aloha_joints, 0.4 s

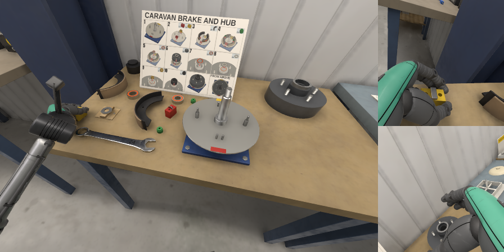R joints 56 110 7 138 68 -91 137, 443 -367 395, 86 5 -50, 13 -98 13, 96, tips 15 -12 123, 21 106 124, 4 106 125, -13 107 122, -28 104 102. L joints 30 33 -16 111 -10 -72 118, 654 300 24, 79 -23 -57, -29 -96 0, 15, tips 17 -34 123, 23 -62 124, 6 -64 125, -9 -41 59, -21 -41 53. Torso joints 144. Base. Head -8 32. Camera 201 -13 380, 68 -12 -73, -14 -99 4
[0.529, 0.572, -0.285, 1.942, -0.170, -1.249, 2.053, 0.15, 0.017, -0.034, 0.123, 0.023, -0.062, 0.124, 0.006, -0.064, 0.125, -0.009, -0.041, 0.059, -0.021, -0.041, 0.053, 0.975, 1.925, 0.116, 2.402, 1.193, -1.587, 2.385, 1.00, 0.015, -0.012, 0.123, 0.021, 0.106, 0.124, 0.004, 0.106, 0.125, -0.013, 0.107, 0.122, -0.028, 0.104, 0.102, 0.144, 0.000, 0.000, 0.000, -0.145, 0.554]

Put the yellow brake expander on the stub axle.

[0.561, 0.576, -0.270, 1.982, -0.126, -1.298, 2.006, 0.00, 0.015, -0.048, 0.118, 0.022, -0.057, 0.123, 0.006, -0.056, 0.122, -0.010, -0.043, 0.056, -0.022, -0.042, 0.051, 0.980, 1.923, 0.112, 2.402, 1.192, -1.589, 2.384, 1.00, 0.015, -0.012, 0.123, 0.021, 0.106, 0.124, 0.004, 0.106, 0.125, -0.013, 0.107, 0.122, -0.028, 0.104, 0.102, 0.144, 0.000, 0.000, 0.000, -0.145, 0.554]
